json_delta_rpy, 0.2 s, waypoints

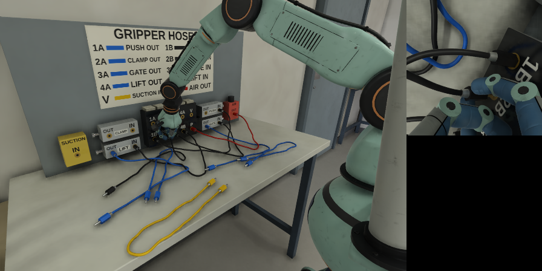R 661 122 59, 40 -7 -91, 90 -16 41, 20, tips 0 28 103, 10 -1 140, -15 -1 143. Base. Camera -102 539 413, 72 -58 -37, -63 -78 -1

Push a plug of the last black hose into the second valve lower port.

{"arm": {"position": {"x": 1.6, "y": -0.5, "z": 0.1}, "rotation": {"roll": -0.4, "pitch": -2.1, "yaw": -1.5}, "grip": 0.03, "thumb": {"thumb_x": 0.0, "thumb_y": -0.1, "thumb_z": 0.0}, "index": {"index_x": -15.3, "index_y": -0.2, "index_z": -7.5}, "middle": {"middle_x": 18.6, "middle_y": 0.3, "middle_z": -8.8}}, "base": {"forward": 0.1, "left": 0.1, "turn_left": 0.0}}
